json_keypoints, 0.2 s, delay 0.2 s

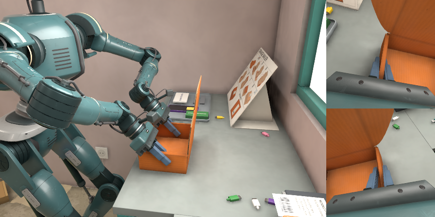R 475 -111 45, 72 3 -70, 3 -100 -1, 14. L 465 111 28, 69 3 -72, 4 -100 0, 9. Base. Camera 645 -848 519, -22 90 -37, 97 23 -1
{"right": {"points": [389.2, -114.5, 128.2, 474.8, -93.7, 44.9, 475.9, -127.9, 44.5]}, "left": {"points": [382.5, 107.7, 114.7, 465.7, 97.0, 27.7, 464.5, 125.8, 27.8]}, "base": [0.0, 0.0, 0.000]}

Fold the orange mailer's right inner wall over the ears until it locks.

{"right": {"points": [390.0, -117.8, 120.1, 474.8, -102.6, 35.6, 475.5, -128.5, 35.6]}, "left": {"points": [379.5, 108.6, 104.9, 465.1, 102.8, 20.4, 464.3, 122.8, 20.6]}, "base": [0.1, -0.1, 0.000]}
